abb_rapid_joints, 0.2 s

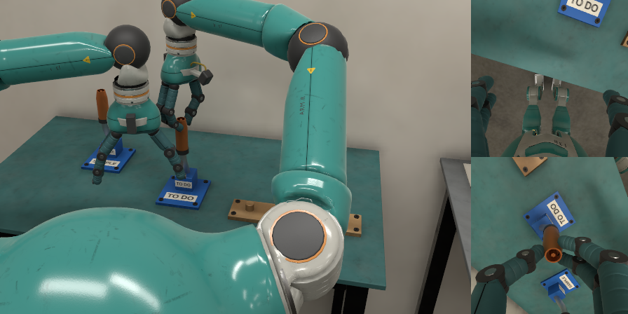R joints 146 47 -99 72 -57 90 97, 569 -68 1019, 0 3 -100, -70 71 2, 13, tips 0 -14 145, 12 18 145, -12 16 146. L joints 133 47 -69 106 -68 97 1, 409 5 993, 0 0 -100, 0 -100 0, 126, tips 0 75 145, 12 -74 147, -12 -74 147. Torso joints 362. Base. Camera -417 -122 1502, 86 -5 -50, -5 -100 1
T_ROB_R: MoveAbsJ [146.4,47.4,-99.2,72.1,-57.3,89.9,97.2], vmax, fine, tool0;
T_ROB_R: g_MoveTo 13.3;
T_ROB_R: Set_thumb [0.0,-13.7,145.2];
T_ROB_R: Set_index [11.5,17.6,145.2];
T_ROB_R: Set_middle [-11.5,15.8,145.8];
T_ROB_L: MoveAbsJ [132.8,46.6,-69.1,105.8,-68.2,97.4,1.5], vmax, fine, tool0;
T_ROB_L: g_MoveTo 126.1;
T_ROB_L: Set_thumb [0.0,75.1,145.4];
T_ROB_L: Set_index [11.5,-74.0,146.6];
T_ROB_L: Set_middle [-11.5,-74.0,146.6];
Set_torso [361.8];
Set_base [0.0,0.0,0.0];

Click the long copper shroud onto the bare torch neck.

T_ROB_R: MoveAbsJ [146.7,47.0,-99.3,71.3,-57.1,90.9,97.0], vmax, fine, tool0;
T_ROB_R: g_MoveTo 0.0;
T_ROB_R: Set_thumb [0.0,2.2,138.2];
T_ROB_R: Set_index [11.5,7.1,142.0];
T_ROB_R: Set_middle [-11.5,4.7,141.8];
T_ROB_L: MoveAbsJ [132.8,46.6,-69.1,105.9,-68.2,97.4,1.6], vmax, fine, tool0;
